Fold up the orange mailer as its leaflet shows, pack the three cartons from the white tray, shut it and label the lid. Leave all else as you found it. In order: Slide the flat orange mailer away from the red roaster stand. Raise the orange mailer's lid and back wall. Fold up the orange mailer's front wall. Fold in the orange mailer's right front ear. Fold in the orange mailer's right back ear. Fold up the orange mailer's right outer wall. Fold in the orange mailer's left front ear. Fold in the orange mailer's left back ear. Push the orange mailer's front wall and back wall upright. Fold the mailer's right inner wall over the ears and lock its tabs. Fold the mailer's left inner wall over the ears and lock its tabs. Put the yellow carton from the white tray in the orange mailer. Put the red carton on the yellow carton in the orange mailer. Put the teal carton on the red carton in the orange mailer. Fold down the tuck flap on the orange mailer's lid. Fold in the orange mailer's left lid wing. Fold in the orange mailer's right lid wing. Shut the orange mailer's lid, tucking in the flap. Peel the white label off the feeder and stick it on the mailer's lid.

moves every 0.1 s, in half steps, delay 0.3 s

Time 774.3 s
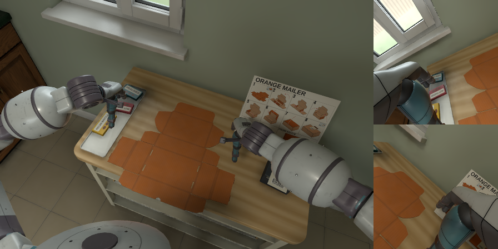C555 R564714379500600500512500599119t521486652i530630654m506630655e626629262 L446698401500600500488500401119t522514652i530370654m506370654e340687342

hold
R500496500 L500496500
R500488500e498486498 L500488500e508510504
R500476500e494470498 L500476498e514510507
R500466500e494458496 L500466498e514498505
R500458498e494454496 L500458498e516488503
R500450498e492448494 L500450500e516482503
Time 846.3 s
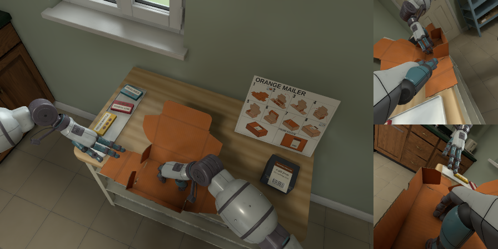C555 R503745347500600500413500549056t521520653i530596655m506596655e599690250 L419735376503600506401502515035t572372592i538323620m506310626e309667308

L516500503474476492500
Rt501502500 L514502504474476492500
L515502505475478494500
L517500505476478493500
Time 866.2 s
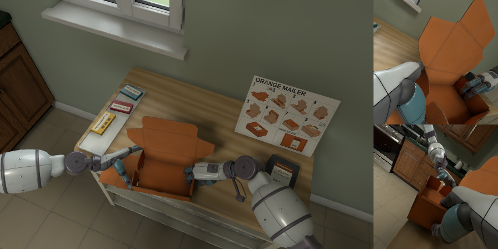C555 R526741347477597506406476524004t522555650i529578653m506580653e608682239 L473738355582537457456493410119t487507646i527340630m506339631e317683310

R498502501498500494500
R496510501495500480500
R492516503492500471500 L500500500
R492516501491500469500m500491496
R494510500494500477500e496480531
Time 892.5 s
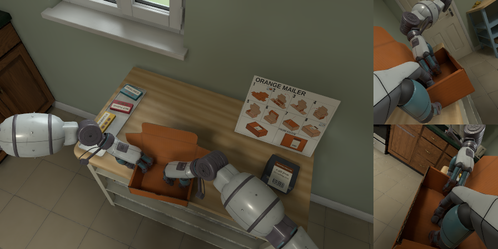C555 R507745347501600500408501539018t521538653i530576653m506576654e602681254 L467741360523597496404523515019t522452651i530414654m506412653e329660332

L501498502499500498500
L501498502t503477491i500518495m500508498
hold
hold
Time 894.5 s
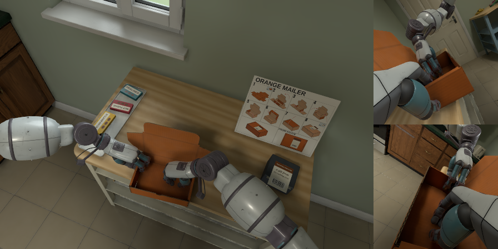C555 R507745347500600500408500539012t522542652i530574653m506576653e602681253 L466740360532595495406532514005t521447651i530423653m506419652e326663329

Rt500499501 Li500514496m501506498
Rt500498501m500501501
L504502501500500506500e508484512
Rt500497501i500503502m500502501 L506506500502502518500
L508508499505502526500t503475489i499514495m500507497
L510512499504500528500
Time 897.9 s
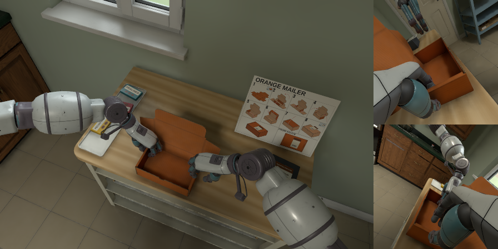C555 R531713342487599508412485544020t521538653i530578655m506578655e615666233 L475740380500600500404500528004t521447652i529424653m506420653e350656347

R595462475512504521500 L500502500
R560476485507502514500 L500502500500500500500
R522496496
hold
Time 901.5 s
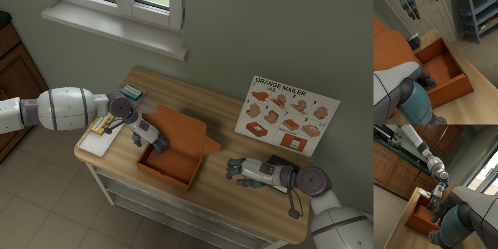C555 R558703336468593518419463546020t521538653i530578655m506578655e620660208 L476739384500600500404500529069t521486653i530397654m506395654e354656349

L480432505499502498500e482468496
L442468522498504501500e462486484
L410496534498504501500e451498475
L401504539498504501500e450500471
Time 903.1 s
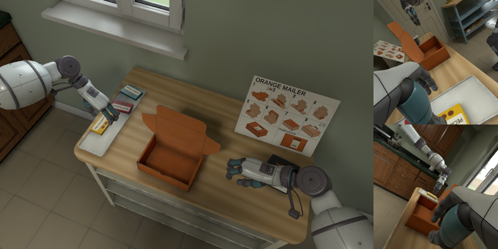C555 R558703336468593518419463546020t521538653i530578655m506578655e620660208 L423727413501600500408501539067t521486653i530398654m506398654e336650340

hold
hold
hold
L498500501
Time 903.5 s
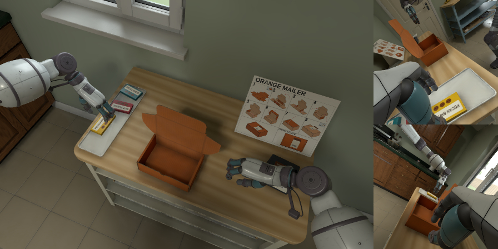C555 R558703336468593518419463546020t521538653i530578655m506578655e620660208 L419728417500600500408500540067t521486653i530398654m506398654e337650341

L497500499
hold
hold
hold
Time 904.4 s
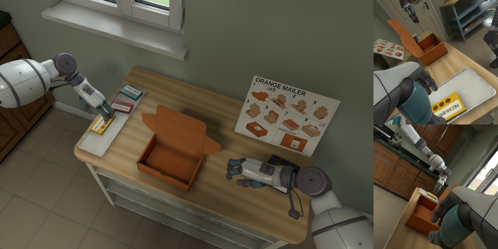C555 R558703336468593519419463546020t521538653i530578655m506578655e620660208 L419731417500600500408500539067t521486653i530398654m506398654e338652341

L516506490
L520498491
L520502491
L519504493
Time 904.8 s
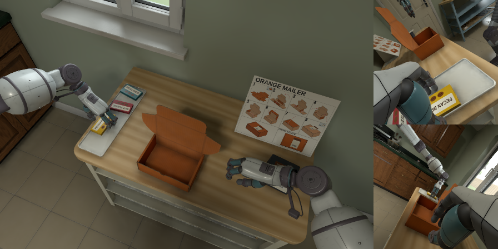C555 R558703336468593518419463546020t521538653i530578655m506578655e620660208 L420742416500600500408500540067t521486653i530398654m506398654e340656341

L515504495
L509508497
L504512499t501498500
hold
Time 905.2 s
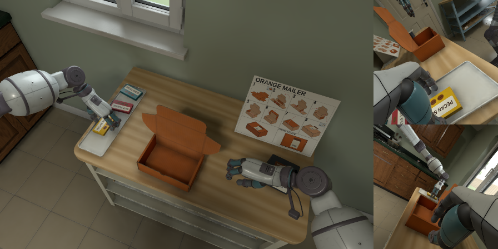C555 R558703336468593518419463546020t521538653i530578655m506578655e620660208 L424742415500600500408500539068t521487653i530398654m506398654e341656342

L501502502
hold
hold
Lt500498500i500502500m500501500
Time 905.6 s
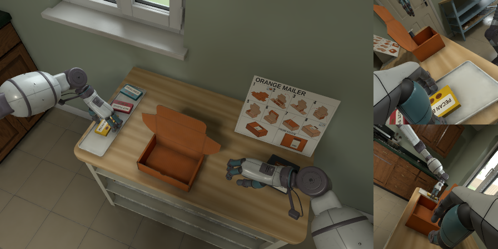C555 R558703336468593518419463546020t521538653i530578655m506578655e620660208 L425744414500600500408500540068t522486653i530398654m506398654e341657342

Lt500495500i500505500m500505500
Lt500491500i500509500m500508500
Lt500489500i500511500m500511500
Lt500498500i500501500m500501500
Lt501488499i500507499m500501500
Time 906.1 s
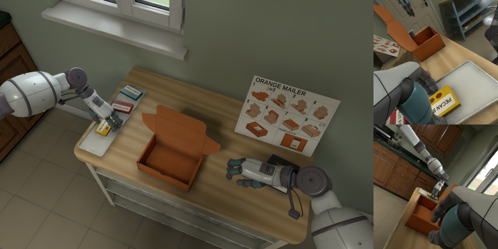C555 R558703336468593518419463546020t521538653i530578655m506578655e620660208 L425744414500600500408500540065t522485653i530400654m506399654e342657342

Lt502476495i500515497m500504498
Lt502469493i499520496m500508498
Lt502471493
Lt503469493i499524496m500511498
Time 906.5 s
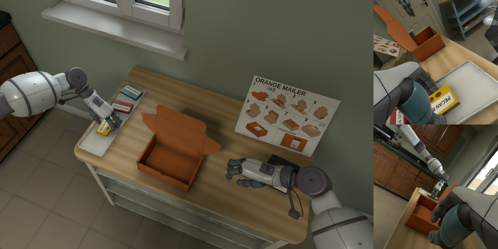C555 R558703336468593518419463546020t521538653i530578655m506578655e620660208 L425744414500600500408500539055t522480653i530404655m506405654e342657342

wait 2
Li500523495
L500496500
L502472499
L509444495e487470498
L529432473
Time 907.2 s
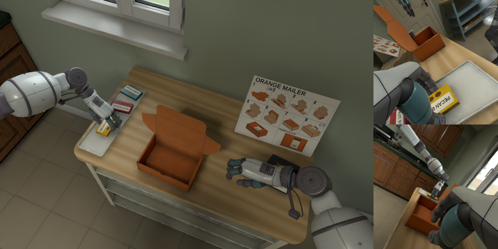C555 R558703336468593518419463546020t521538653i530578655m506578655e620660208 L425743414500600500408500540052t521478653i530405655m505406654e342657342

L547436452
L555442440500498500500
L561444438e485474493
L565450439499498498500t503470493i500522496e493476498
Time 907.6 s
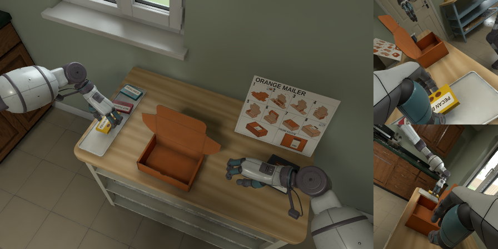C555 R558703336468593518419463546020t521538653i530578655m506578655e620660208 L429732410500600500408500539052t521478653i530405655m505406654e339653341

L570460441499498498500e504486505
L580480444497496499500e517494513
L590492449e531496521
L593496452499498498500
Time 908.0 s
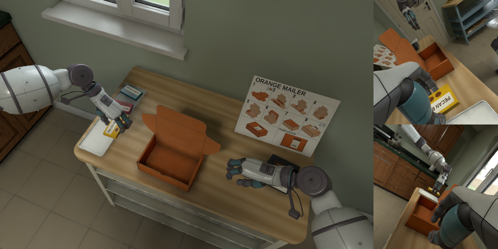C555 R558703336468593518419463546020t521538653i530578655m506578655e620660208 L443721397500600501407499538052t521478653i530405655m505406654e336647340

L593500452499496498500
L592500453e545502525
L593498450499498498500e550498527
L593496450501498497500e552498526
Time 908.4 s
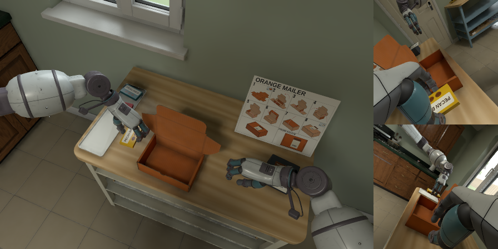C555 R558703336468593518419463546020t521538653i530578655m506578655e620660208 L462719385499600500407499536052t521478653i530405655m505406654e342646344

L593502452502498499500e558502526
L593514463e567508527
L587536471499498498500e570518524
L563566480e554534515
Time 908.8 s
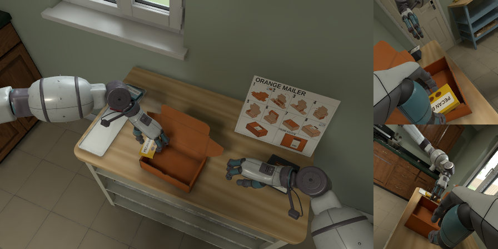C555 R558703336468593518419463546020t521538653i530578655m506578655e620660208 L482719375500600500406500534052t521478653i530405655m505406654e353647350

L535584490e538542506
L514584493t504471493i499521495e523542500
L508564497
L503548497
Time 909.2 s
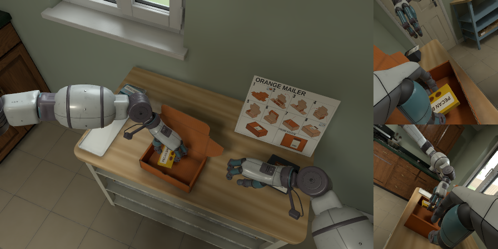C555 R558703336468593518419463546020t521538653i530578655m506578655e620660208 L498729369499600500405499532052t521478653i530405655m505406654e367650355

L499534498
L498516501t503469493i499522496m501509498
hold
hold
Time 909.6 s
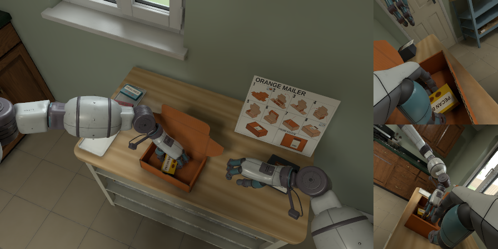C555 R558703336468593518419463546020t521538653i530578655m506578655e620660208 L500743368500600499405500532052t522478653i530406655m505407654e371658355

hold
L500502500t501484498i500511498m500505499
L500504500t501500500i500501500m500501500
Lt500501500i500499500m500499500
hold
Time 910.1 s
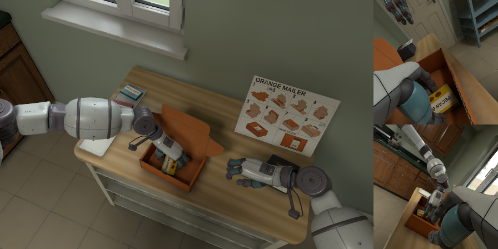C555 R558703336468593518419463546020t521538653i530578655m506578655e620660208 L500744368500600500405500532052t522478653i529405655m506407654e371659354

Lt500500499i500499500m500499500
L500500500t500501500i500499500m500499500
L500492500t500504500i500495500m500495500
L500480500t500508500i500491500m500491500
L501458502t500509500i500489500m500490500e495474504
L499440504t499506500i500494500e493464505
L494426508i500499500e489462504
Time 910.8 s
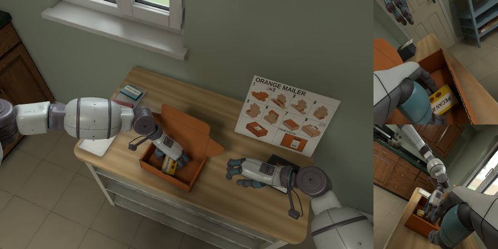C555 R558703336468593518419463546020t521538653i530578655m506578655e620660208 L500743368500600500405500532061t522483653i529401655m506402655e371659354

L484424508e479464501
L462432513e461468492
L440446521500498500500e443470484
L433472526498486501500
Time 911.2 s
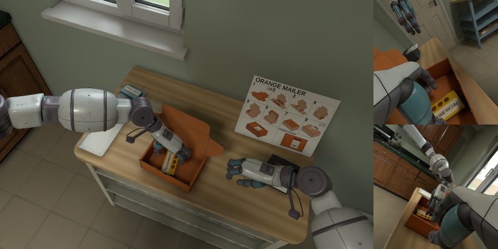C555 R558703336468593518419463546020t521538653i530578655m506578655e620660208 L499729369500600500405500532076t521490653i530393655m506394655e369653355

L437492533498472501500
L443500537500464500500
L443498537500462500500
L442498535500464500500e446480474
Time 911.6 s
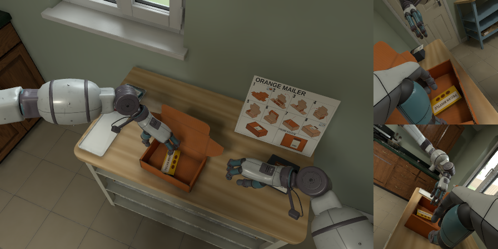C555 R558703336468593518419463546020t521538653i530578655m506578655e620660208 L487720374500600500403500525076t521490653i529394655m506394655e358646352

L443498537500464500500
L443498537500464500500
L442500535500464500500
L445500536502464499500
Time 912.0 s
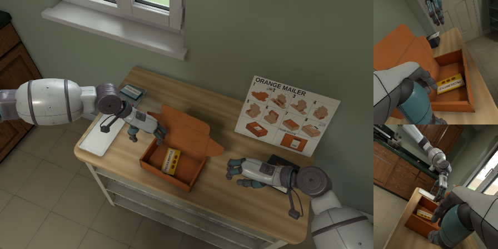C555 R558703336468593518419463546020t521538653i530578655m506578655e620660208 L476720381500600500400500501076t521490653i529394655m506394655e346644346

L445498536503464501500e462486475
L442498535501464502500e466486476
L442498535500464500500e465494474
L445500536500464500500e471496478
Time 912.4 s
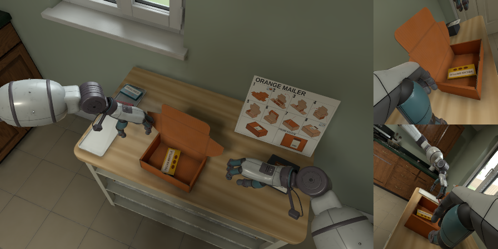C555 R558703336468593518419463546020t521538653i530578655m506578655e620660208 L462720390500600500405500470076t521490653i529394655m506394655e336642341

L446502540501464502500e477496483
L460504554503464501500
L473512569502464499500
L482518574500464500500
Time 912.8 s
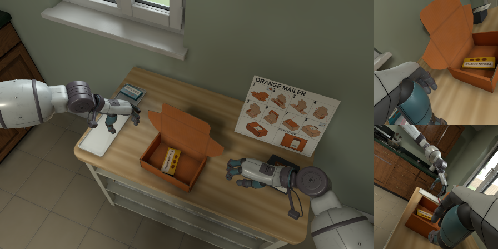C555 R558703336468593518419463546020t521538653i530578655m506578655e620660208 L450720398500600499417500445076t521490653i529394655m506394655e328640335

L483516578501464502500
L482516576503464501500e529506522
L482516574503464501500e531506523
L482514576503464501500e533508522
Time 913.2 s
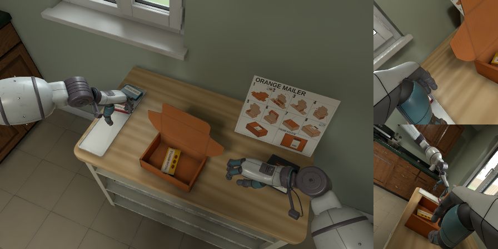C555 R558703336468593518419463546020t521538653i530578655m506578655e620660208 L444722413500600499435500424076t521490653i529394655m506394655e329641336

L484514576503464501500
L482516576503464501500
L484516569503468501500
L492510543503480501500
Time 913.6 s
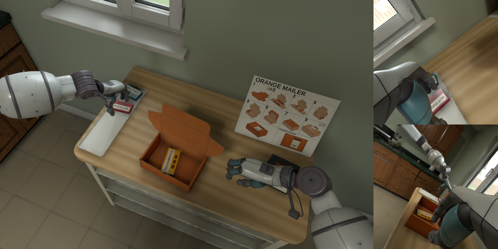C555 R558703336468593518419463546020t521538653i530578655m506578655e620660208 L439725430501600499459500409076t521490653i529394655m506394655e336643340

L496504514
L500500500
hold
hold
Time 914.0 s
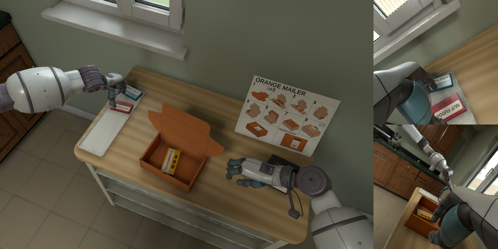C555 R558703336468593518419463546020t521538653i530578655m506578655e620660208 L437728442501600500477500403076t521490653i529394655m506394655e343645345

hold
L503502501
hold
hold
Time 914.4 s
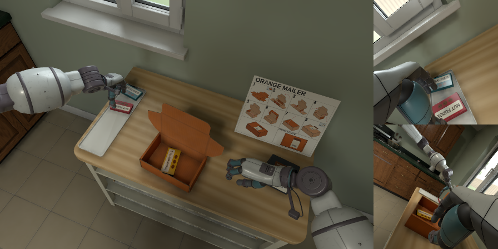C555 R558703336468593518419463546020t521538653i530578655m506578655e620660208 L437727442500600500477500403076t521490653i529394655m506394655e343646345

hold
L504540499e510510505
L506576500500502500500
L506572500
L503542501
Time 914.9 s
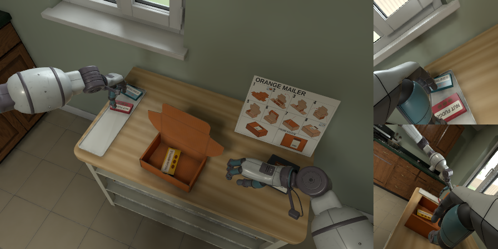C555 R558703336468593518419463546020t521538653i530578655m506578655e620660208 L437728442500600500477500403076t521490653i529394655m506394655e343646345

L499526498
L497524497
L500514500500500500500
hold
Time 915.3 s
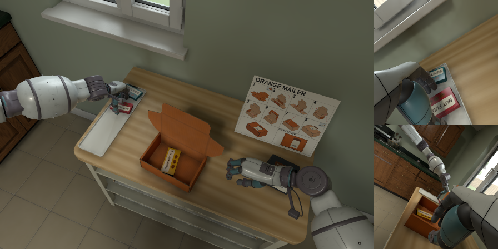C555 R558703336468593518419463546020t521538653i530578655m506578655e620660208 L438740442500600500476500403076t521490653i529394655m506394655e346651346

hold
hold
hold
hold
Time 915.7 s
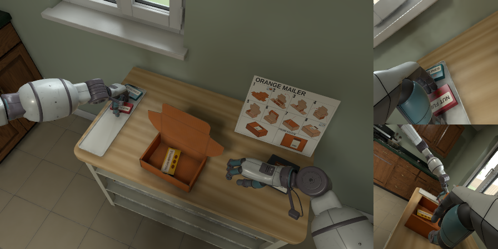C555 R558703336468593518419463546020t521538653i530578655m506578655e620660208 L438744442500600500476500403076t521490653i529394655m506394655e347653346

L497498499
hold
hold
hold
Lt500496500i500502500m500504500
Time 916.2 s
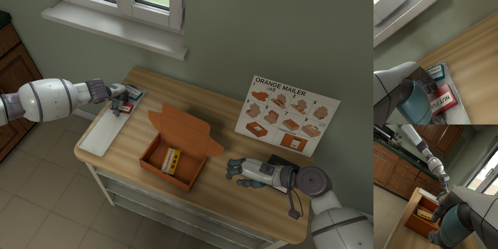C555 R558703336468593518419463546020t521538653i530578655m506578655e620660208 L438744442500600500476500403076t521490653i529394655m506394655e347652346

Lt500492500i500506500m500507500
Lt500489500i500509500m500510500
Lt500488500i500511500m500511500
Lt500490500i500511500m500511500
Lt500491500i500506500m500505500
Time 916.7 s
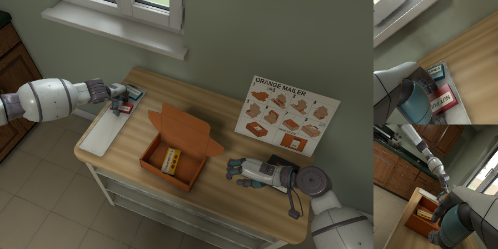C555 R558703336468593518419463546020t521538653i530578655m506578655e620660208 L438744442500600500476500403067t521486653i529398655m506399655e346652346

Lt500497499i500503499m500501499
Lt501484497i500510498m500504498
Lt502473494i500518496m500509497
Lt503470493i500520496m500510497
Lt503469492i500522495m501513497
hold
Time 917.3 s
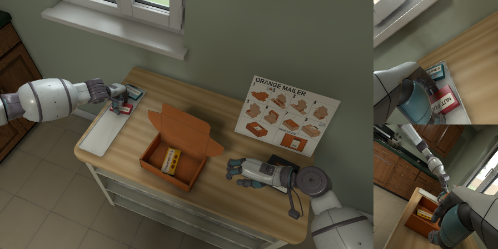C555 R558703336468593518419463546020t521538653i530578655m506578655e620660208 L438744442500600500476500403051t521478653i529406655m506406654e346652346

hold
hold
L504470501
L508442493500502500500e492470501
L513438464500514500500
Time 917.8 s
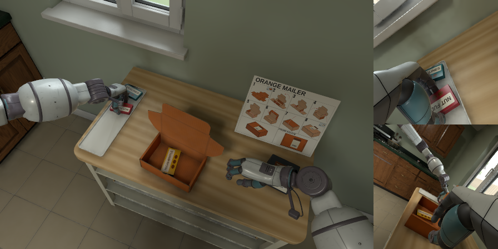C555 R558703336468593518419463546020t521538653i530578655m506578655e620660208 L438744442500600500476500403050t522477653i530407654m506407654e346652346

L517454428498526501500
L517464409498532501500
L515464405500534500500e449476469
L517466403497534499500e454476472
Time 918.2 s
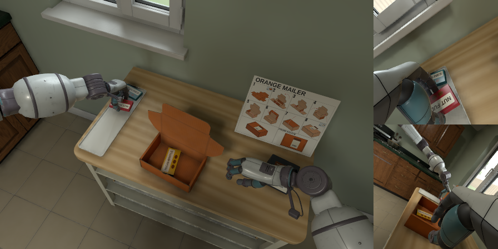C555 R558703336468593518419463546020t521538653i530578655m506578655e620660208 L439734439500600500472500404050t522477653i530407654m506407654e343648345

L519464402497534499500e458478472
L517466403497534499500
L519464409497534499500
L527478427496536499500
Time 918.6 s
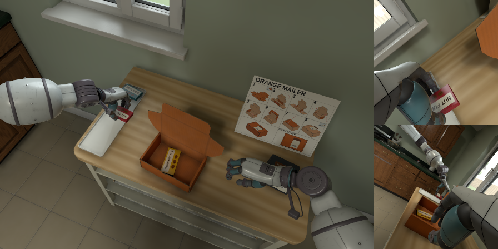C555 R558703336468593518419463546020t521538653i530578655m506578655e620660208 L442727421500600501452501412050t522477653i530407654m506407654e333643338

L537488449496536501500
L545496465498536501500
L549500472497536499500e524494519
L548500474497536499500e530492524
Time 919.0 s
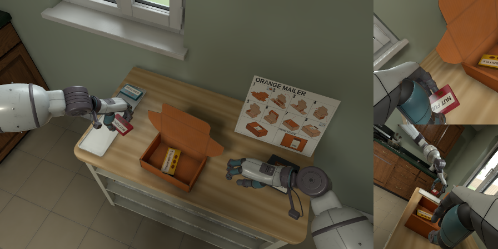C555 R558703336468593519419463546020t521538653i530578655m506578655e620660208 L447720399500600501429501430050t522477653i530407654m506407654e326640333

L546498473497536499500e529498522
L546500473498536501500e531502523
L546498475500536500500e534498524
L548502473500536500500
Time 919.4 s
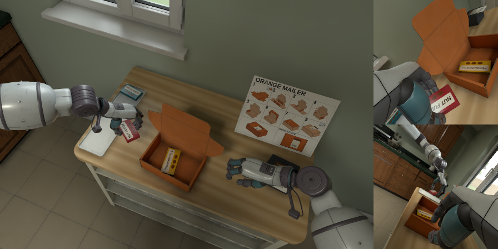C555 R558703336468593518419463546020t521538653i530578655m506578655e620660208 L457719392500600500412500452050t522477653i530407654m506407654e331639337

L548498473499536498500
L546498473497536499500
L546500473498536501500
L548500473500536500500
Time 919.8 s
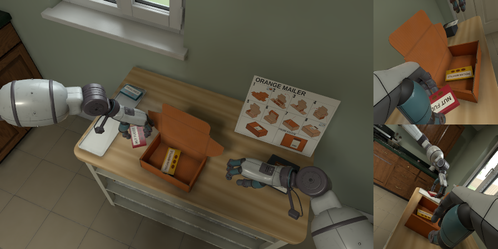C555 R558703336468593518419463546020t521538653i530578655m506578655e620660208 L467719386500600501402500478050t522477653i530407654m506407654e338639342

L546500473500536500500e548512523
L546500473498536501500e551508524
L548502475498534501500e553508524
L561514474500524500500
